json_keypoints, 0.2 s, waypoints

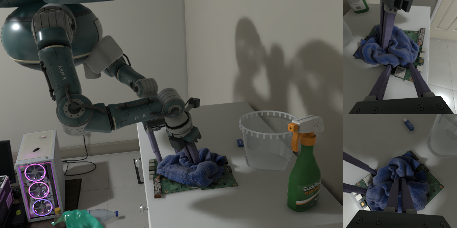R 353 -290 981, 32 30 -90, 63 -78 -4, 6. L 292 -223 968, 15 -63 -76, -97 -23 0, 50. Camera 124 -1236 1512, 16 91 -37, 98 -20 -6
{"right": {"points": [315.1, -326.2, 1088.6, 344.7, -280.0, 981.1, 361.2, -300.5, 980.1]}, "left": {"points": [274.3, -146.8, 1058.8, 258.5, -230.9, 967.8, 326.3, -214.9, 967.9]}}

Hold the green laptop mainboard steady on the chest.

{"right": {"points": [317.9, -317.8, 1083.4, 346.6, -272.9, 975.2, 361.9, -292.0, 974.1]}, "left": {"points": [270.3, -142.4, 1043.7, 253.1, -222.4, 949.3, 320.9, -206.5, 949.2]}}
